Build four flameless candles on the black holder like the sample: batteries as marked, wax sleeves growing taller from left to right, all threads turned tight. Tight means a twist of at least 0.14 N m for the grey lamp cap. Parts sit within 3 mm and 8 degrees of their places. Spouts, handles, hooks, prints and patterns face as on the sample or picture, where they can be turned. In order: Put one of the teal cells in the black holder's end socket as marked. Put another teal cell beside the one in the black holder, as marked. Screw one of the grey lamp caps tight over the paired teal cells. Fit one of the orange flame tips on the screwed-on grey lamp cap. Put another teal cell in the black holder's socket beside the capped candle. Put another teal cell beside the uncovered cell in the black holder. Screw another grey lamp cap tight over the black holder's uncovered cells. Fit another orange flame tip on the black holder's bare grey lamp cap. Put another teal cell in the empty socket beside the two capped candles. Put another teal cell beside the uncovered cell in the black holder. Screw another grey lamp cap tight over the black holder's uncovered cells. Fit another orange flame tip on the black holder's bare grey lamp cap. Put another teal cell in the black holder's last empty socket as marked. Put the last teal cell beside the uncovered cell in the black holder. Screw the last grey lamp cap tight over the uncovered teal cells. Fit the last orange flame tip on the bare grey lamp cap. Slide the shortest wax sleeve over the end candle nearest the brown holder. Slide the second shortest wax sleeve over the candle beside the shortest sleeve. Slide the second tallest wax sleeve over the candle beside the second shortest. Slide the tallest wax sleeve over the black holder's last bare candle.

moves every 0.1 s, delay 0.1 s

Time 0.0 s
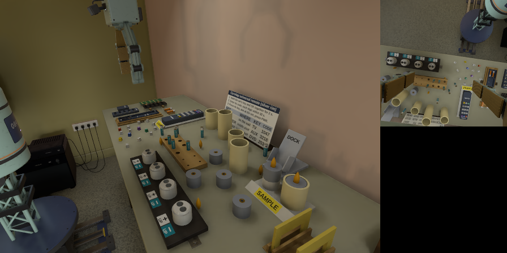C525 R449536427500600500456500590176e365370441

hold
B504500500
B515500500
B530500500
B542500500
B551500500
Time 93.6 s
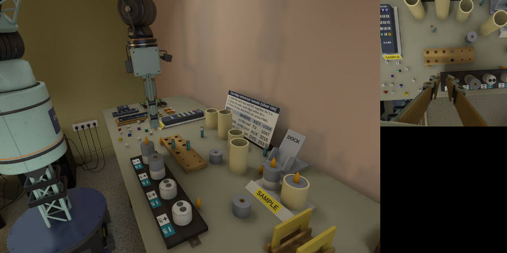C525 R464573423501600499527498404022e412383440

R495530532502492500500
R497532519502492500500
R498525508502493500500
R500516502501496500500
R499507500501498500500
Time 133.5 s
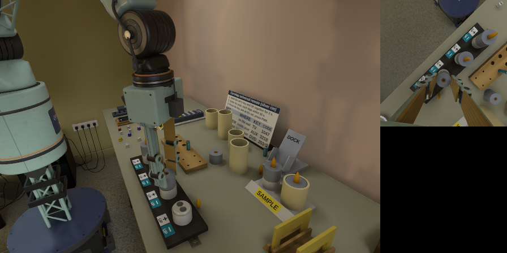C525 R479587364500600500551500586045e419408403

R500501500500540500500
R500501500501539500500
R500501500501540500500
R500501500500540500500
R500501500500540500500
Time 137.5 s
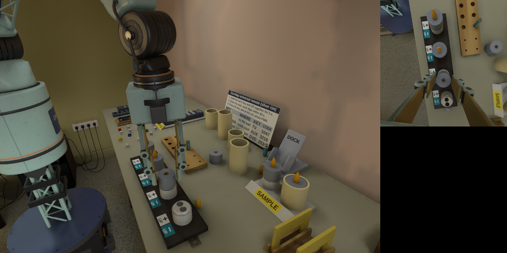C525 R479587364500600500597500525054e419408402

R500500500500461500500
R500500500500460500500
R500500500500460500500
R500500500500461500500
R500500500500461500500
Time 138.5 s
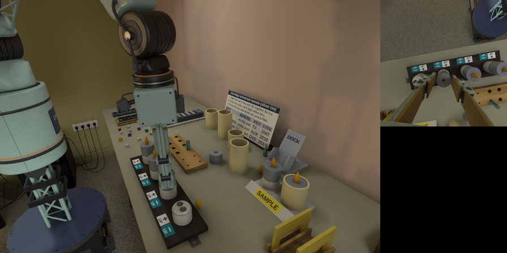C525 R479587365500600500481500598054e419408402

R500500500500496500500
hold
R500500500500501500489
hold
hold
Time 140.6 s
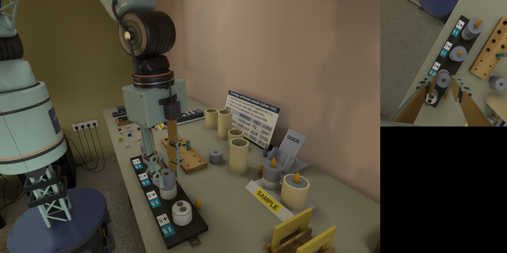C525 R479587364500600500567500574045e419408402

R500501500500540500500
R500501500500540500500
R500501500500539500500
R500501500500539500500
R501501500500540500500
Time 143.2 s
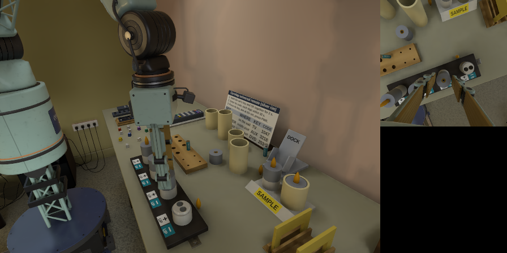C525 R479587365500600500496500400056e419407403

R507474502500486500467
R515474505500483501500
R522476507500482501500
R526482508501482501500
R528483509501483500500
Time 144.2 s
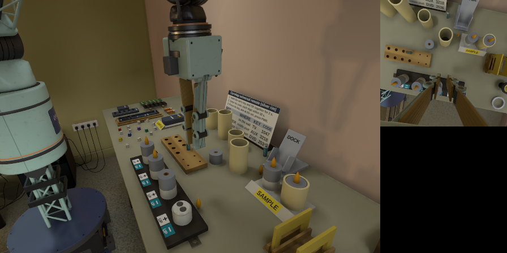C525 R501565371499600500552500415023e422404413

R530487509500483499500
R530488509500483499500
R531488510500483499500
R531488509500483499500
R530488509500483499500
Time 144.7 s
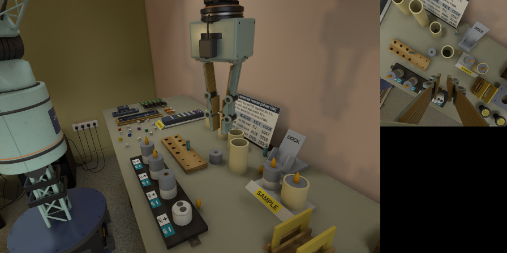C525 R518557376499600500578501437023e429409418

R530489510500483499500
R531491510500483499500
R532498509500483499500
R531506509500483499500
R527516508500483498500
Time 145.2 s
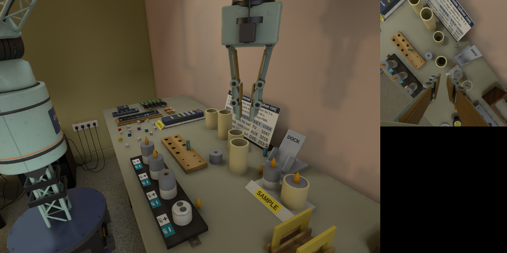C525 R535552381499600500594501466023e437418421

R522524507500483498500
R517529505500483499500
R513533504500483499500
R508534502500483498500
R506534501500483498500
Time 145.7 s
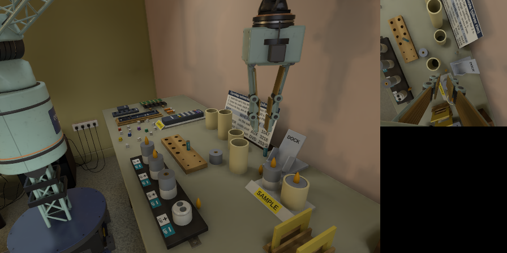C525 R546565384498600500600502498023e446434422

R504534501500483499500
R503534501500483499500
R502529500500483499500
R501524500500483499500
R501517500500486499500
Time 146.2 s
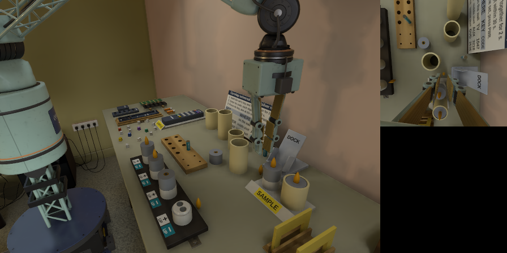C525 R549583384499600500595501531023e451445421

R499511500500491499500
R499505500500496499500
R500501500
hold
hold
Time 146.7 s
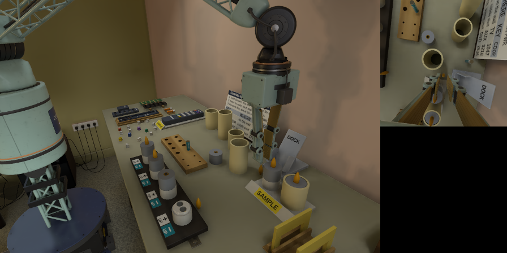C525 R549588384500600500589500546023e451447420

hold
R500507500
R500514500
R500522500
R500523500
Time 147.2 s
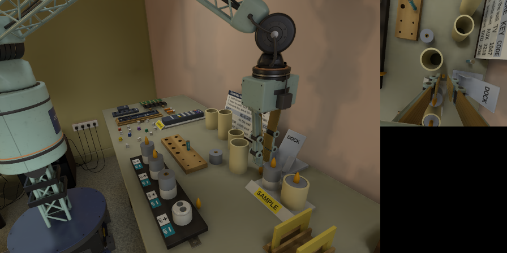C525 R549593384500600500589500545023e452449420

R500519500
R500512500
R500504500
hold
R500500500
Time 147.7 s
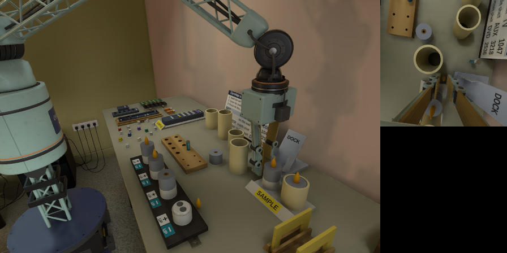C525 R549600384500600500589500545023e454454419

R500500500500500500487
hold
hold
hold
hold
hold
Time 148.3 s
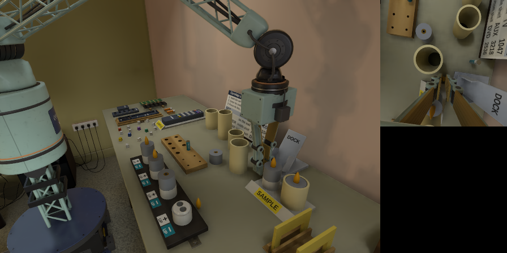C525 R549600384500600500589500545012e454454419

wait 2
R500492500500497500500
R500482500500494500500
R500466500500492500500
R499455500500491500500
R498447499500491500500
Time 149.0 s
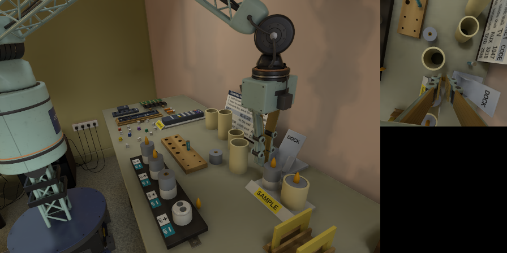C525 R549590384501600500584500554012e452449420

R497445499500490501500
R496446499500490502500
R494446498500490501500
R488447496501490501500
R481450494501490501500
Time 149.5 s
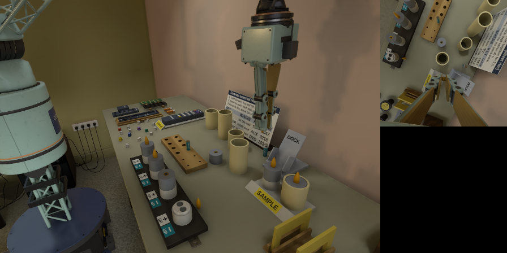C525 R546559384501600499573499569012e444430422

R469463491500490502500
R456476487500490502500
R450485484501490501500
R448485483501491501500
R449485484500491502500
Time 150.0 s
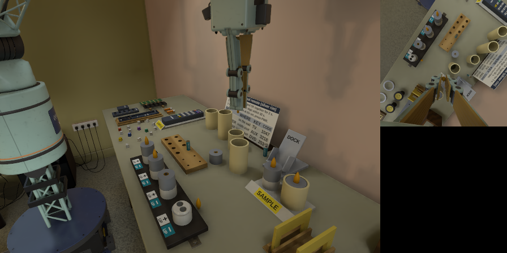C525 R528544378502600500560499580012e429408421

R449486484500490503500
R449486484500490503500
R449485484500490502500
R449485484500490502500
R450490484500490502500
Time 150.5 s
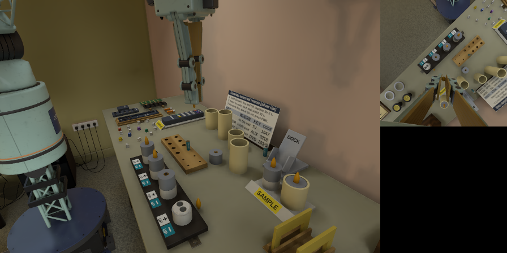C525 R497535370502600499542500591012e410389418

R460512487501490503500
R472536491500490503500
R485552494500490503500
R491554498500490502500
R495556498499491501500
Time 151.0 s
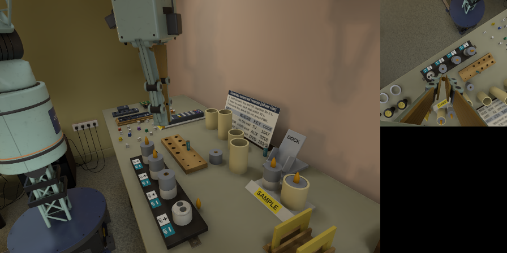C525 R480549365501600501523499597012e403386413

R496555499499491501500
R498548500499490500500
R499541500500490499500
R499527500500492499500
R500516499499495499500
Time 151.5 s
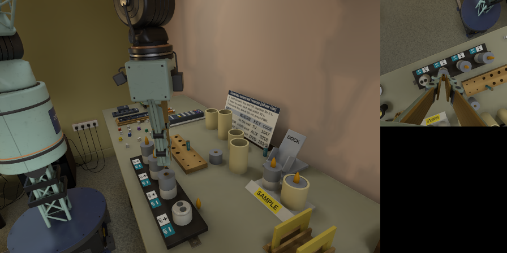C525 R479575365500600501505499600012e414400406

R500507500
hold
R500500500500500500500
hold
hold
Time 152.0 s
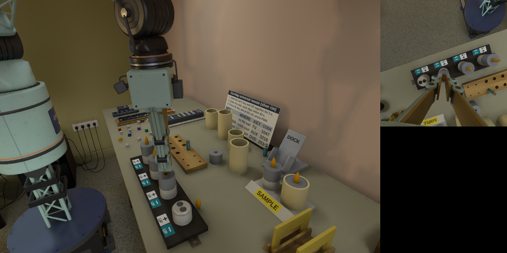C525 R479578365500600500502500600012e416402405

R500502500
R500503500
R500505500
R500505500
R500506500
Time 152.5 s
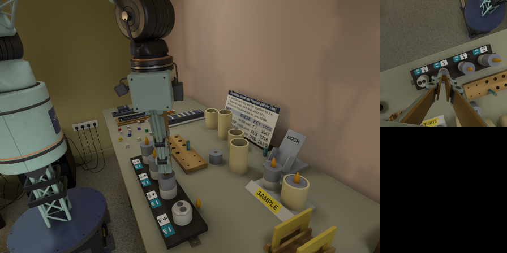C525 R479580365500600500502500600012e416403404

R500506500
R500507500
R500509500
R500500500
hold
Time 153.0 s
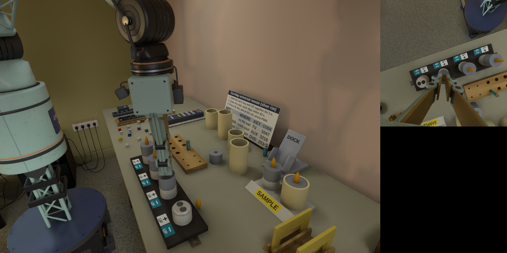C525 R479581365500600500502500600012e417404404

hold
hold
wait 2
R500499500500500500497
R500499500500500500497
R500499500500500500505
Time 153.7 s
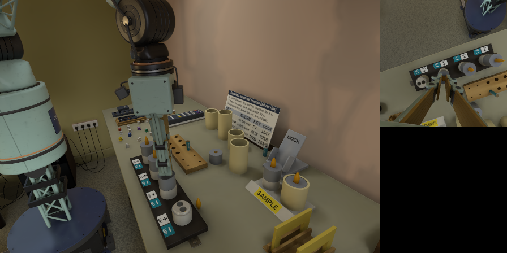C525 R479581365500600500502500600012e417404404

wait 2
R500501500
R500503500
R500506500
R500508500
R500511500
R500511500
R500501500
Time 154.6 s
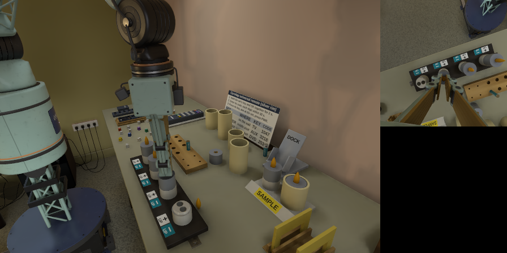C525 R479582365500600500502500600011e417405404

hold
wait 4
R500501500500500500514
hold
hold
hold
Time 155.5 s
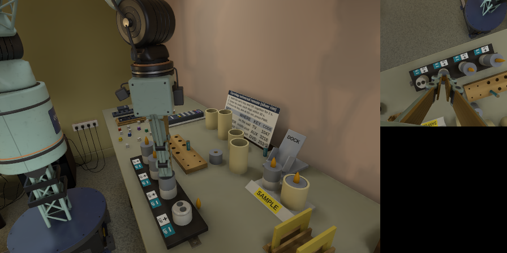C525 R479582365500600500502500600011e417405404

hold
R500500500
hold
hold
hold
R500493500
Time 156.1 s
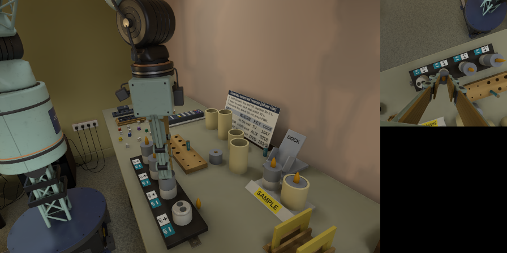C525 R479582365500600500502500600026e417405404

R500484500500499500505
R500471502500497500500
R501463505500494500500
R504465517500492500500
R507477531500492501500
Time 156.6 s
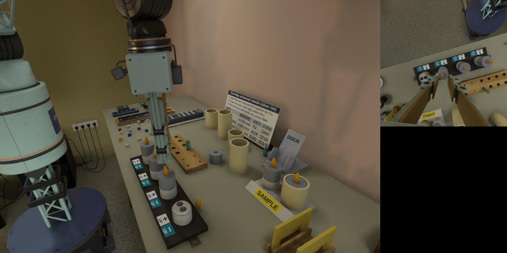C525 R479571365501600500497500600031e413397407

R510497541500492501500
R511511546501492501500
R511517547501492501500
R511517547501492500500
R511517547501492500500
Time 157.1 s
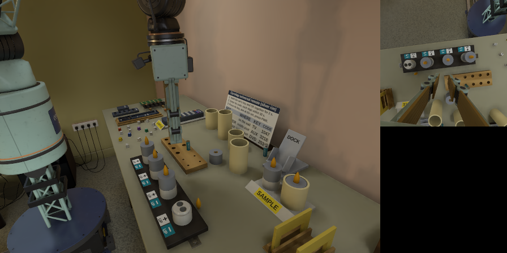C525 R485570389500600499480501598030e416394421

R511518546501492500500
R511518546501492500500
R510516545501492499500
R509515539501492499500
R507515530501492500500
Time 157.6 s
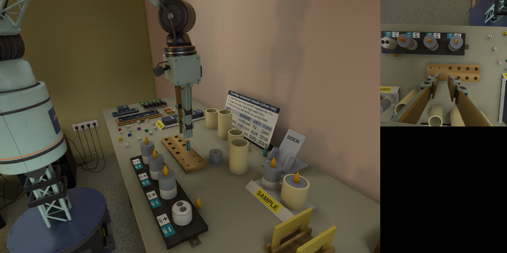C525 R492579414500600499465501594030e426398435

R505514518502494500500
R502510508502496499500
R500505502
hold
hold
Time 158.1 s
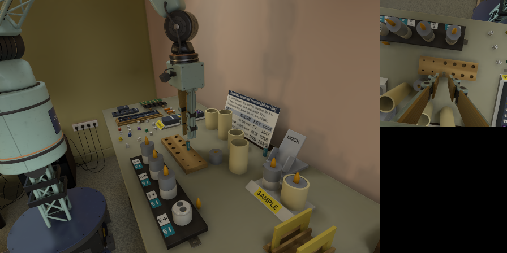C525 R494585421500600500457500590030e431402439

hold
hold
R500505500
R500510500
R501516500
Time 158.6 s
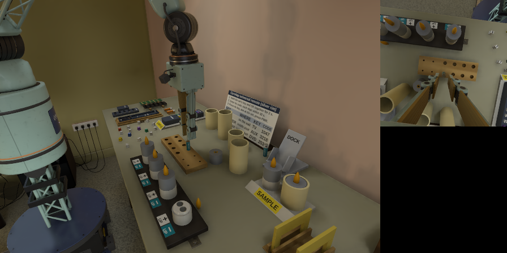C525 R494586421500600500457500590030e431402439

R501518500
R500515500
R499509500
R500503500
hold
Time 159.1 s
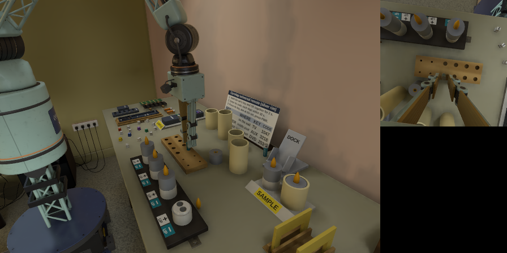C525 R494593421500600500457500590030e435408438

R500500500
R500500500500500500481
hold
hold
hold
hold
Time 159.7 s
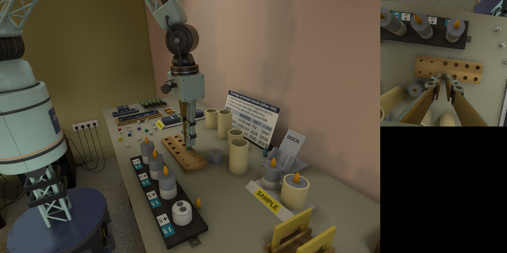C525 R494593421500600500457500590014e435408438

hold
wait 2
R500492500500498500500
R500483499500495500500
R499471493500490500500
R499465484500486500500
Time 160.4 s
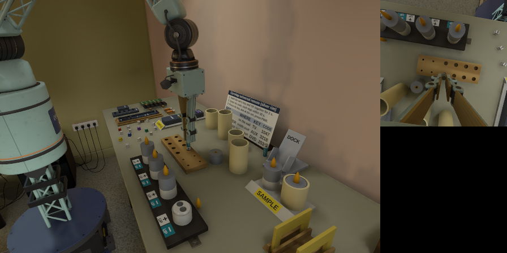C525 R494588421500600500452500588013e433405438

R499468471500484500500
R499478460500483501500
R500490452500483501500
R499496450500483501500
R499500449500483500500
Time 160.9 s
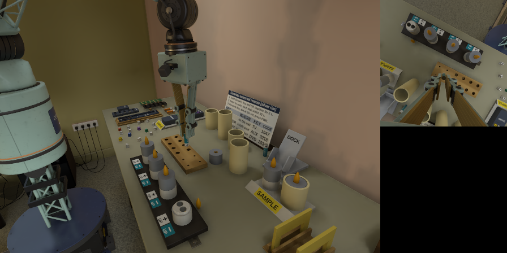C525 R493575401500600501427500569013e424398429

R499502449499483500500
R498502450498484500500
R499502451498484499500
R499502450499483499500
R499502449499483500500
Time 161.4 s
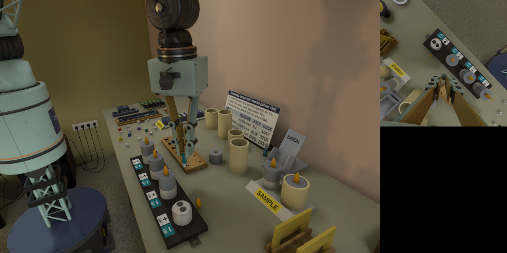C525 R492576376500600501411499545013e422404413

R499503450498483500500
R499504452498483499500
R499504457498484499500
R498506464499484499500
R500507477498487499500
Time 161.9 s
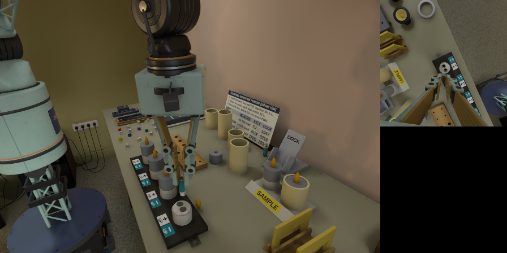C525 R490578350500600501401499513013e419412397

R500507487498491500500
R500504496
hold
R500499501499500499500
hold
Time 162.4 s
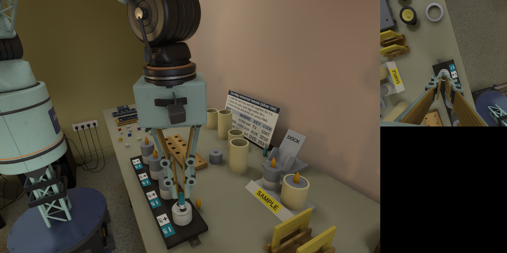C525 R490580343500600500400500499013e420416393

hold
hold
R500502500
R500504500
R500506500
R500506500
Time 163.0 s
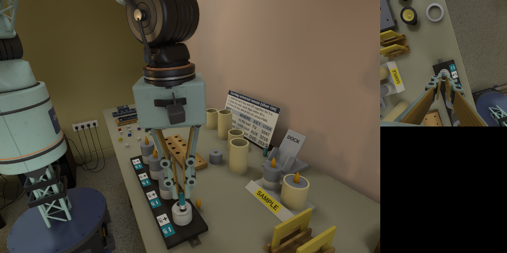C525 R490581343500600500400500499013e420416393

R500505500
R500505500
R500505500
R500506500
R500506500
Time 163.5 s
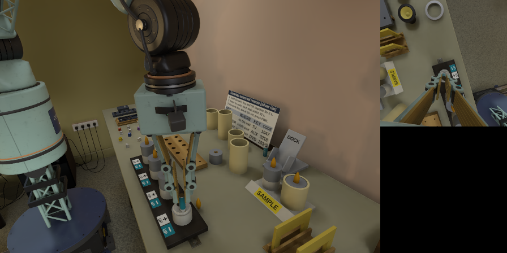C525 R490584343500600500400500499013e421418392

R500506500
R500505500
R500505500
R500506500
R500506500
